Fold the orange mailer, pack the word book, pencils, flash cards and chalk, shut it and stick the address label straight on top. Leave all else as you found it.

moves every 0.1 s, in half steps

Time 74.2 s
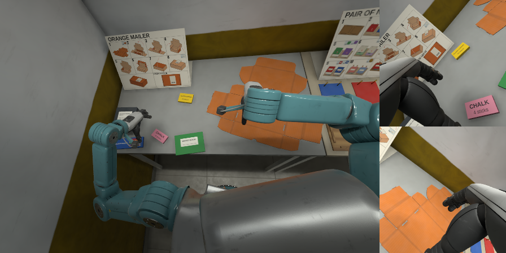C566 R530632322500600500526500597096t515488623i521606624m504606625e593606290 L425664321500600500475500403096t515512623i521394624m504394625e401661245

hold
R500494500e507470492 L500494500
R500478497e511430481 L500480500e503486503
R500462497e511404472 L500464497e503474505
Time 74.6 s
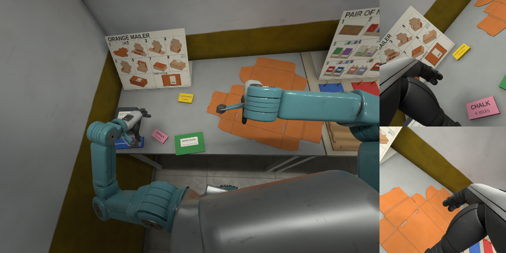C566 R530629322500600500526500597096t515488623i521606624m504606625e594599288 L425661321500600500475500403096t515512623i521394624m504394625e401659246

R501462498e509408471 L500462497e502470504
R500472503e505428476 L500470500e500472503
Re503456484 L500486503e502488504
L500498503
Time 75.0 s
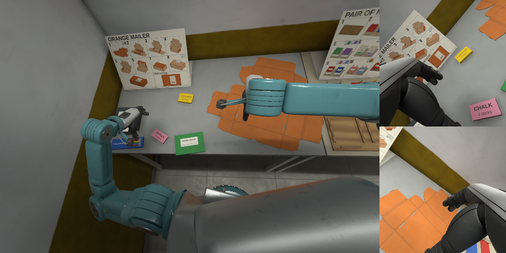C566 R530625322500600500526500597096t515488623i521606624m504606625e595584283 L425656321500600500475500403096t515512623i521394624m504394625e402654246

hold
R500498500
hold
hold
